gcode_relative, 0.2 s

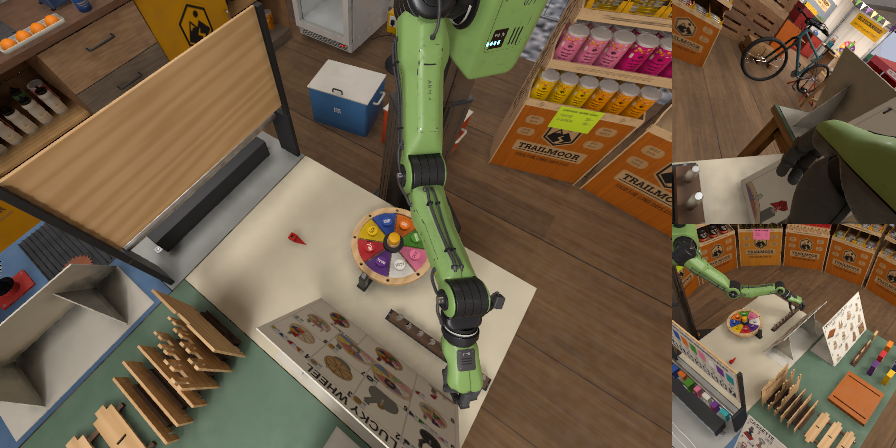R 719 -247 116, 8 -9 -99, 99 -8 9, 49, tips 15 15 125, 24 79 125, 7 79 125, -10 40 66. Base. Camera 687 -449 849, -46 3 -89, 20 98 -6

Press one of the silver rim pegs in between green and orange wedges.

G91 G1 X0.2 Y0.9 Z-0.1 A0.0 B0.0 C0.0 S49.2
M100 (base) 0.1 0.0 4.7
